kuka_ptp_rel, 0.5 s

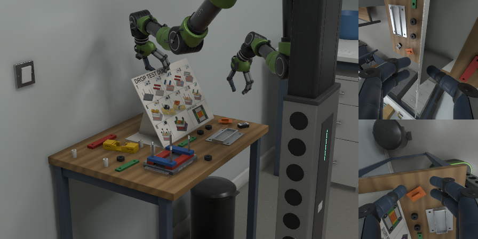R joints 43 -18 118 26 -69 138, 347 -406 137, 0 1 -100, -100 6 0, 38, tips 0 -28 145, 12 27 146, -12 27 146. L joints -27 42 58 9 -85 -144, 581 -131 255, -51 -29 -81, 85 -4 -53, 26, tips 0 23 145, 12 -21 146, -12 -21 146. Torso joints 816. Base. Camera -677 1771 848, 49 -80 -34, -85 -52 0

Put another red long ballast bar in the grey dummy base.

R: GRIP(37.2)
L: PTP_REL {A1 1.06, A2 5.03, A3 -2.92, A4 0.10, A5 -2.25, A6 -0.22}
L: GRIP(29.7)
L: SET_thumb({thumb_x 0.0, thumb_y 1.6, thumb_z 0.0})
L: SET_index({index_x 0.0, index_y -2.9, index_z 0.0})
L: SET_middle({middle_x 0.0, middle_y -1.7, middle_z 0.0})
